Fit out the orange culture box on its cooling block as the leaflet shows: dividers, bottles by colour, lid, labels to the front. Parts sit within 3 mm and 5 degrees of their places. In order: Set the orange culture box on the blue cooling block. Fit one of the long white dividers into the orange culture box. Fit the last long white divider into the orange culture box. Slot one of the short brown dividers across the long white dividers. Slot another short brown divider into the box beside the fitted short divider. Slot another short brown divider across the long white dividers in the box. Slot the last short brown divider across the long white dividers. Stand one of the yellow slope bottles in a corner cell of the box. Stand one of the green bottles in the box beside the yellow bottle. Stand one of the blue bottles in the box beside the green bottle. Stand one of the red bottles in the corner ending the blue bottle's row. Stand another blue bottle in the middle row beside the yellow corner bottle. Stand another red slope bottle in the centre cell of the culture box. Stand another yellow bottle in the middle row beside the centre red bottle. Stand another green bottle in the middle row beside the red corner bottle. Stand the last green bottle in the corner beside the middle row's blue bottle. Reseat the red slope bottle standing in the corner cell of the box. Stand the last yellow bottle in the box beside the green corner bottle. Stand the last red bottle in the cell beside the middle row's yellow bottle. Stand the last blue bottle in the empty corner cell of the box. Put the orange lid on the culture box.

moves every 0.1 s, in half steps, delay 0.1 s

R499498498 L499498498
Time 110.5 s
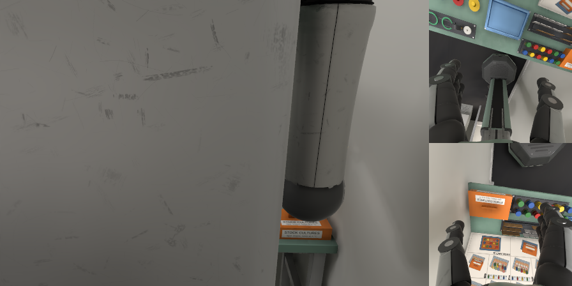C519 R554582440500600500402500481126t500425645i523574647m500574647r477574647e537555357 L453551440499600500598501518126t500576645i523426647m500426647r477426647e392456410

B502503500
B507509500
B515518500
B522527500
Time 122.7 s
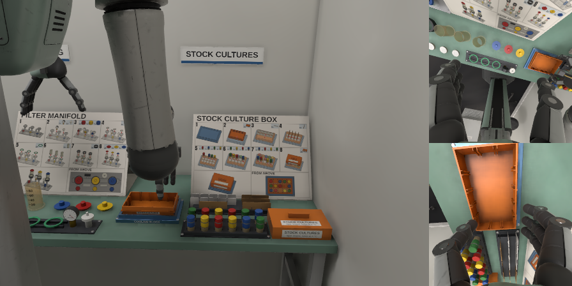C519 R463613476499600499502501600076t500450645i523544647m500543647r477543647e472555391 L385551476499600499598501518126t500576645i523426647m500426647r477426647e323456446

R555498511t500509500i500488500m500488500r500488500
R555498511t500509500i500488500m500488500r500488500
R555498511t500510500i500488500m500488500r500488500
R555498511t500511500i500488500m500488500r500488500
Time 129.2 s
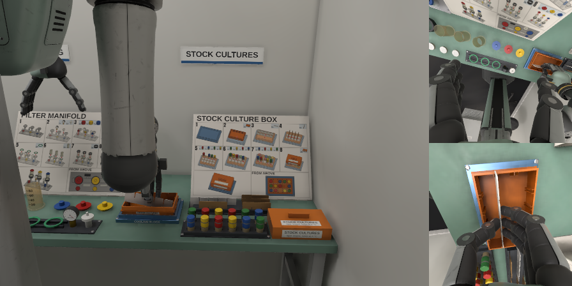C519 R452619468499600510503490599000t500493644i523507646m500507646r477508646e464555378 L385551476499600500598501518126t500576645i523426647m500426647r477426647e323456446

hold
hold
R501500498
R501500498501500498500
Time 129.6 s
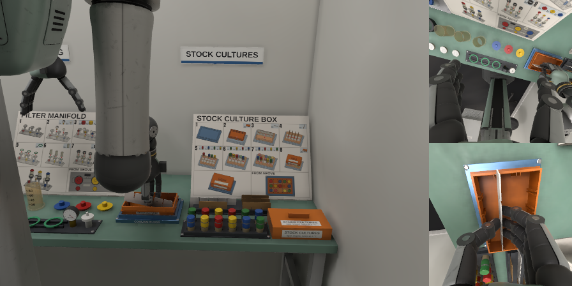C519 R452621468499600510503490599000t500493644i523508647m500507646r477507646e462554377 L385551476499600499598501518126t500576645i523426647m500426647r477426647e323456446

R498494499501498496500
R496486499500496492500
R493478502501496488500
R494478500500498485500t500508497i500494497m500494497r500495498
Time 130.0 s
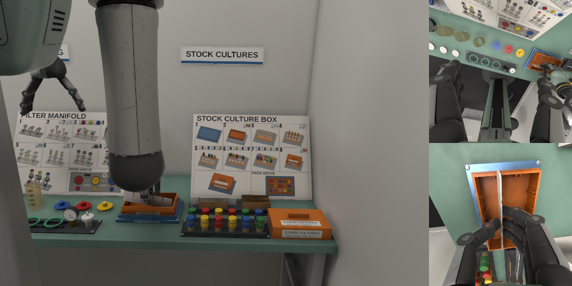C519 R451619468504599510501490599000t500493644i523508647m500507647r477507646e467555379 L385551476499600499598501518126t500576645i523426647m500426647r477426647e323456446

R494476500500500485500
R501480496500500485500e575484573
R505486495499500489500e546486551
R507492496e516494517
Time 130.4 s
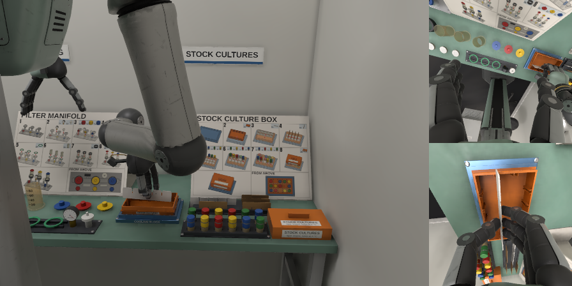C519 R452615468515598511499489599000t500493644i523507646m500507646r477507646e486553392 L385551476499600499598501518126t500576645i523426647m500426647r477426647e323456446

hold
hold
hold
hold
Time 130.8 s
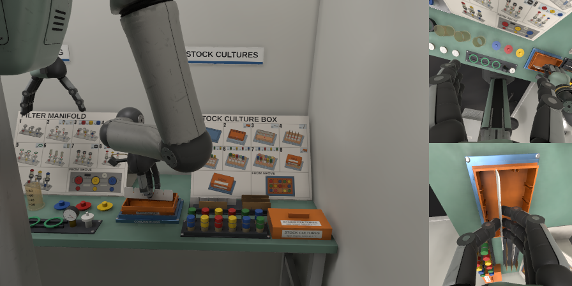C519 R452614468515598510499490599000t500493644i523507646m500507646r477507646e488552394 L385551476499600500598501518126t500576645i523426647m500426647r477426647e323455446

R501498498500502500500
R502498499
R502504501502502501500
R502512499
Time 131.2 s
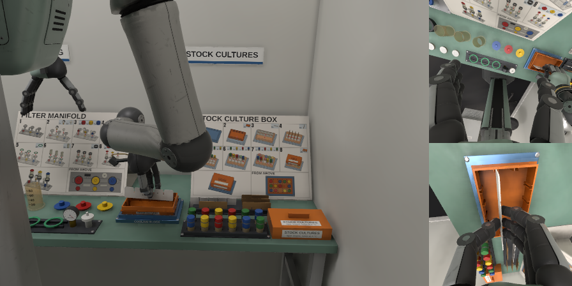C519 R453614468515598510500490599000t500493644i523507646m500507646r477507646e488552394 L385551476499600499598501518126t500576645i523426647m500426647r477426647e323455446

R503510497
R503508497
R501508498499500496500
R499510498500500492500
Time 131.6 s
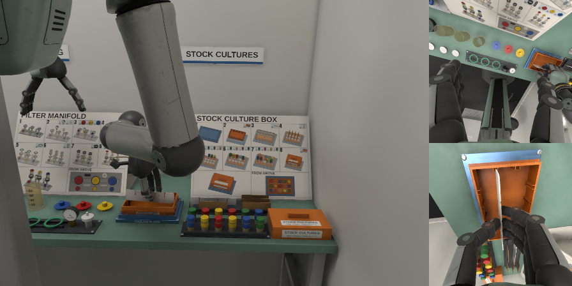C519 R453617468515598510501490599000t500493644i523507646m500507646r477507646e485553391 L385551476499600500598501518126t500576645i523426647m500426647r477426647e323455446

R498514499501500490500
R496518499500500492500
R496518499
R497518497
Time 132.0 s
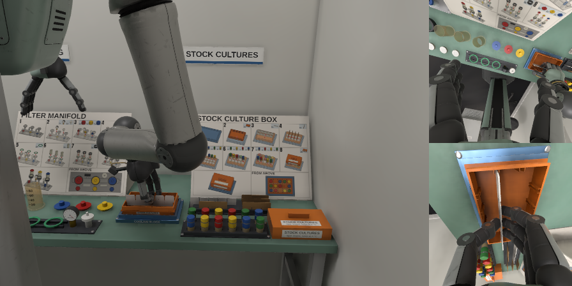C519 R453621468522597510500490599000t500493644i523507646m500507646r477507646e486552395 L385551476499600499598501518126t500576645i523426647m500426647r477426647e323455446

hold
R501502496500500500500
hold
hold
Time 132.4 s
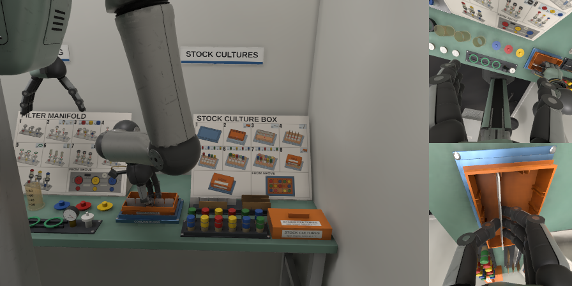C519 R453623468522597510500490599000t500493644i523507646m500507646r477507646e483553393 L385551476499600500598501518126t500576645i523426647m500426647r477426647e323455446

R498498499500498500500t500506498i500496499m500495498r500496499
Rt500502499i500499499m500498499r500499499
R499498498500498500500t500499500i500501500m500501500r500501500
hold
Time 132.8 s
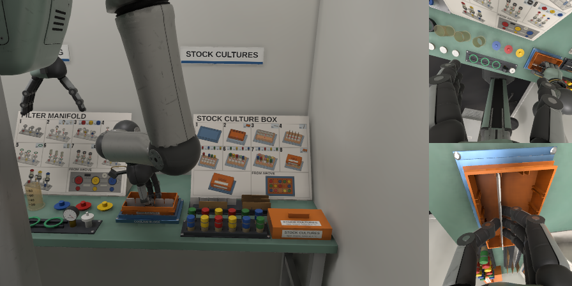C519 R453623468522597510499490599000t500492645i523508647m500508646r477508646e483553393 L385551476499600499598501518126t500576645i523426647m500426647r477426647e323455446

Rt500499500i500501500m500501500r500501500
R500496500t500499500m500501500r500501500
R498484499t500497500i500503500m500503500r500503500
R501472498t500497500
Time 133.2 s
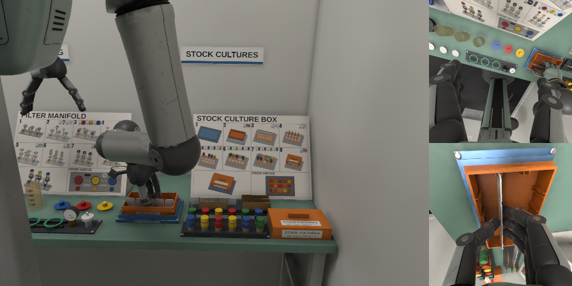C519 R453622468521597510498490600001t500491645i523509647m500509647r477509646e483553393 L385551476499600499598501518126t500576645i523426647m500426647r477426647e323455446

R508464500t500497500i500502500m500502500r500502500
R518460503
R541470508499500504500t500498500
R565488512496500507500
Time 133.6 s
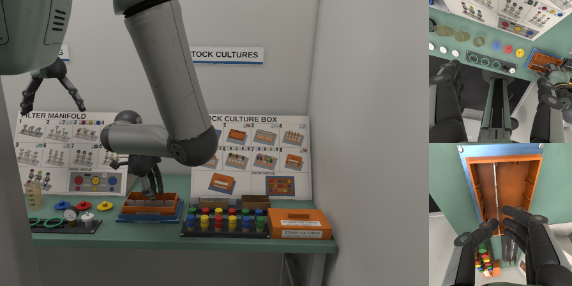C519 R456615469521597510498490599006t500488645i523512647m500511647r477511646e491550398 L385551476499600499598501518126t500576645i523426647m500426647r477426647e323455446

R583496515495502511500
R596496521494502515500r500501500
R602498521494502515500
R605500519494504515500
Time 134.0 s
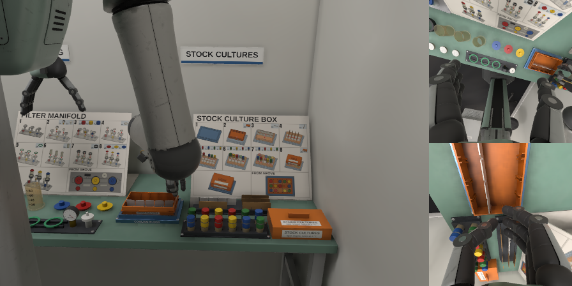C519 R474614473511599505500495600007t500487645i523512647m500511647r477512646e483553388 L385551476499600500598501518126t500576645i523426647m500426647r477426647e323455446

R602498521494504513500
R596500519494502513500
R579504516495500509500
R557510510
